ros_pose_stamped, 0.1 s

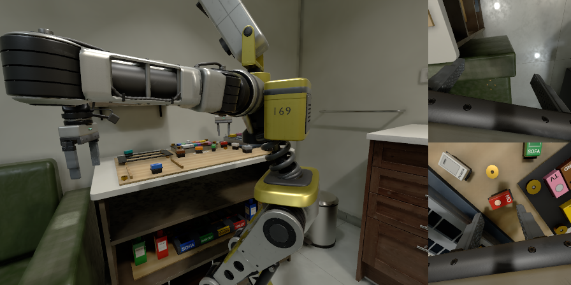R 419 -497 902, -2 2 -100, 83 55 0, 55. L 403 364 927, 0 0 -100, -65 76 0, 110. Base. Camera -172 624 1075, 50 -84 -18, -86 -51 -4
right_pose: {position: {x: 0.4187, y: -0.4971, z: 0.9018}, orientation: {x: -0.472, y: -0.881, z: -0.006, w: 0.012}}
right_gripper: {position: 0.0547}
left_pose: {position: {x: 0.4027, y: 0.3643, z: 0.9269}, orientation: {x: 0.347, y: -0.938, z: 0.000, w: 0.000}}
left_gripper: {position: 0.1100}
base: {forward: 0.0000, left: 0.0000, turn_left: 0.000}

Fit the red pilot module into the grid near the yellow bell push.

right_pose: {position: {x: 0.4186, y: -0.4901, z: 0.8861}, orientation: {x: -0.398, y: -0.918, z: -0.002, w: 0.003}}
left_pose: {position: {x: 0.4026, y: 0.3643, z: 0.9267}, orientation: {x: 0.347, y: -0.938, z: 0.000, w: 0.000}}
base: {forward: -0.0001, left: 0.0000, turn_left: 0.000}
